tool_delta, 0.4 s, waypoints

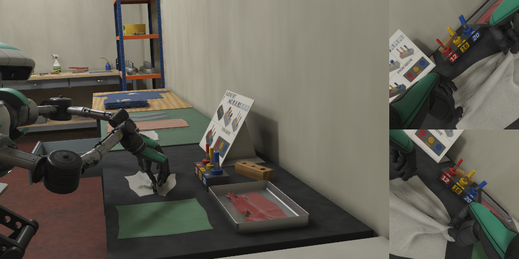R -149 488 1607, 3 100 1, 96 -3 29, 0, tips 16 38 123, 21 51 126, 5 52 125, -13 47 122, -28 49 110. L -191 484 1794, 3 100 0, -100 3 -5, 40, tips 15 -19 124, 21 -74 126, 4 -74 125, -13 -75 121, -28 -77 109. Base. Camera 526, -1 19 98, 100 5 0

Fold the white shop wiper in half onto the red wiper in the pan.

R500500500t504535481i496475488m500489494r500500500l500500500 L500501512500500500501t499500500i500500499m500500501r500500500l500500500 B500500500
